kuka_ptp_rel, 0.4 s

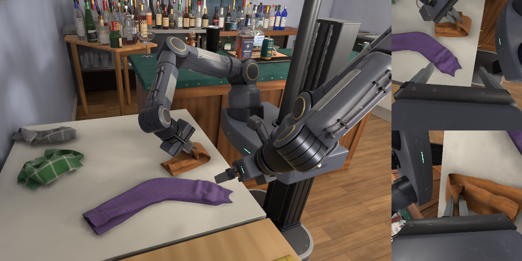R joints -10 75 37 68 -34 102 -52, 386 22 817, -62 -25 -74, 69 27 -67, 9. L joints 66 19 40 115 11 57 -118, 356 256 887, 7 -67 -74, -99 -10 0, 110. Torso joints 444. Base. Camera 685 681 1301, -37 -79 -49, -91 40 4

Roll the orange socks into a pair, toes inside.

R: PTP_REL {A1 0.17, A2 -0.74, A3 0.13, A4 1.10, A5 0.25, A6 -0.32, A7 0.51}
R: GRIP(24.5)
